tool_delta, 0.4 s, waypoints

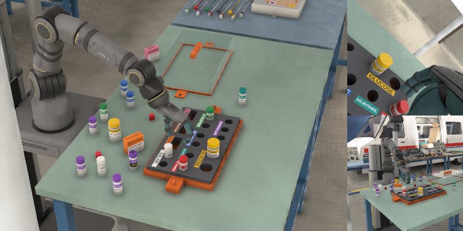R 5 1009 1324, 1 100 0, 87 -1 -50, 44, tips 13 11 104, 18 67 105, 3 68 105. Camera 1120, 0 58 82, 100 1 0

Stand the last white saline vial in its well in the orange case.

R390365501501499532501t500499500i500501500m500500500
